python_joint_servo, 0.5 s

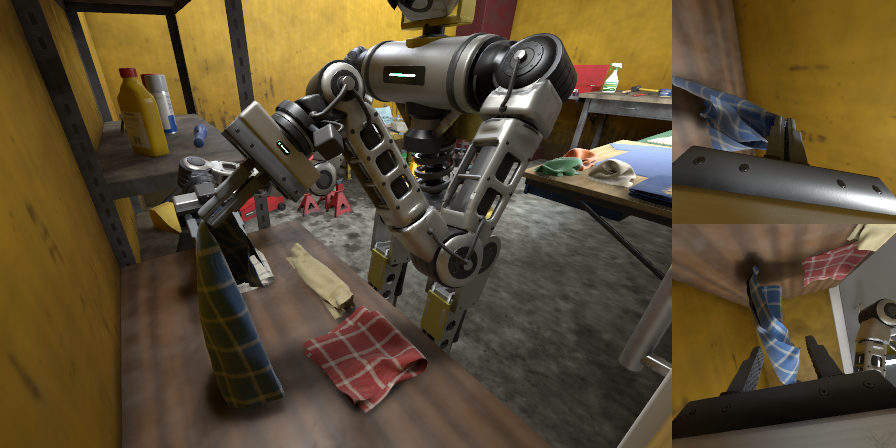R joints 31 -9 5 75 63 -97 -75, 505 10 993, 1 95 -31, -100 1 0, 59. L joints 32 6 -19 123 -5 -99 -86, 531 164 1115, 83 6 -56, 55 -27 79, 3. Torso joints 484. Base. Camera 579 518 1269, -45 -76 -46, -85 52 -2
right.servo_j([0.549, -0.152, 0.083, 1.316, 1.094, -1.687, -1.309])
right.gripper.move(0.059)
left.servo_j([0.556, 0.109, -0.330, 2.140, -0.095, -1.726, -1.508])
left.gripper.move(0.003)
torso.move(0.484)
base.move(0.000, 0.000, 0.000)

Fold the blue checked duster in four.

left.servo_j([0.553, 0.044, -0.315, 2.140, -0.171, -1.747, -1.383])
left.gripper.move(0.001)
